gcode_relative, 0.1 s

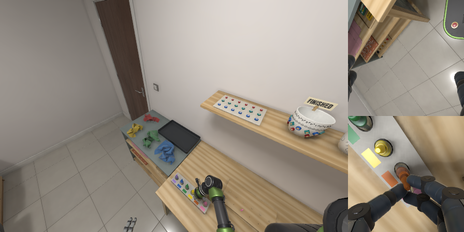R 363 -196 890, 8 -11 -99, 25 -96 13, 0, tips 0 -7 145, 12 10 147, -12 2 144. L 166 212 1011, 48 -5 -88, -87 8 -48, 126, tips 0 75 145, 12 -74 147, -12 -74 147. Base. Camera 115 -3 1845, 76 -3 -65, -4 -100 0

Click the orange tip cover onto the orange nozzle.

T1 G91 G1 X0.0 Y0.0 Z0.0 A0.0 B0.0 C0.0 S0.4
